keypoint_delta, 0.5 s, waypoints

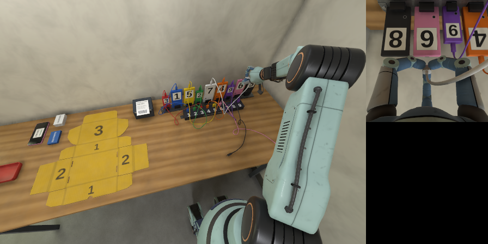R 391 548 719, -18 70 69, -92 -37 13, 9, tips 0 -12 130, 10 6 130, -13 7 131. Base. Camera 1509, 0 82 58, 100 0 0

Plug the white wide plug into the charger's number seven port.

R463487482465549401482556401t500507497i491495495m512494492 B500500500
